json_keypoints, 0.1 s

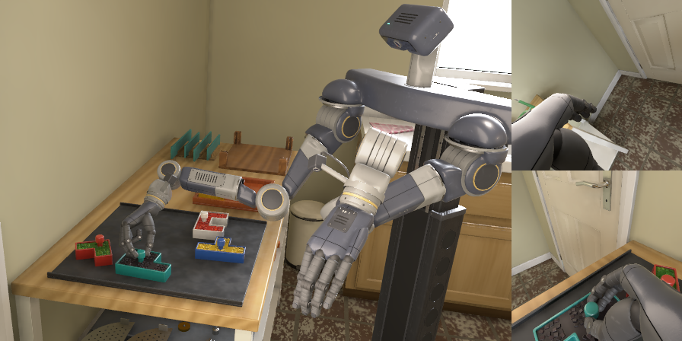R 642 -307 56, 11 60 -79, 98 -18 0, 14, tips 15 32 124, 24 62 125, 6 61 125, -10 40 59, -19 36 58. L 582 297 280, 0 0 -100, -96 -28 0, 96, tips 15 12 123, 21 -106 124, 4 -106 125, -13 -107 122, -28 -104 102. Base. Camera 1085 788 721, -55 -76 -34, -82 56 7
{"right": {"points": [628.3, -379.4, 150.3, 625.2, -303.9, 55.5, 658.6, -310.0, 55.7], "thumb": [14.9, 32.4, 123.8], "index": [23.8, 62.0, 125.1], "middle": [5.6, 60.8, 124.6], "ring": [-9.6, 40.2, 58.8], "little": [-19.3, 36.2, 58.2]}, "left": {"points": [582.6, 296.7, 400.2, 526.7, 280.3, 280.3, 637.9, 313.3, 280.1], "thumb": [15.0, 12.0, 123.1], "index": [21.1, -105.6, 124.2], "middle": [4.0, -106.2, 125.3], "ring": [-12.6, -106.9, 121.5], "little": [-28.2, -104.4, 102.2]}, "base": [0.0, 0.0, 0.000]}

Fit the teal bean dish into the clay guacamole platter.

{"right": {"points": [628.1, -379.5, 153.4, 631.9, -305.2, 58.6, 651.6, -308.8, 58.7], "thumb": [17.0, 52.4, 116.7], "index": [22.1, 51.6, 121.7], "middle": [5.4, 52.1, 120.8], "ring": [-9.8, 40.2, 58.8], "little": [-18.4, 36.2, 58.5]}, "left": {"points": [582.7, 296.7, 400.1, 526.8, 280.4, 280.2, 638.0, 313.4, 280.0]}}
